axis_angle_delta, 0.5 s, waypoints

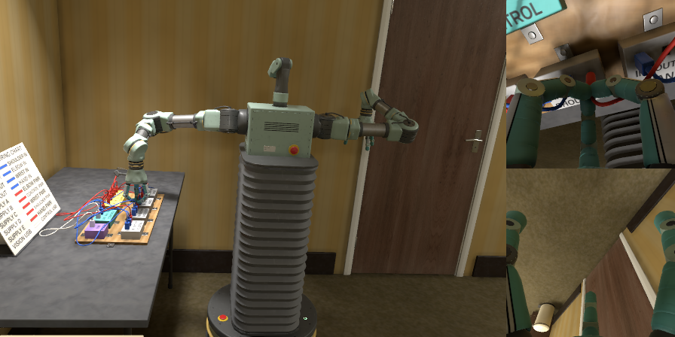R 232 -476 307, 0 0 -100, 100 0 0, 142, tips 0 -82 147, 71 41 147, -71 41 147. L -97 589 82, 0 -1 -100, 98 18 0, 1, tips 0 8 134, 6 -4 130, -7 -8 135. Base. Camera -1732 294 719, 96 -11 -27, -9 -99 7

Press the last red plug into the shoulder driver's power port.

right position: 0.0 0.0 0.0; rotation: -0.99 -0.11 0.11 0.1
left position: 0.1 0.2 -1.6; rotation: 0.78 0.09 -0.62 0.7; gripper: 0.0; thumb: 0.0 -1.3 -1.0; index: -0.9 0.5 -0.8; middle: 1.7 1.4 -1.6
base: 0.0 0.0 0.0
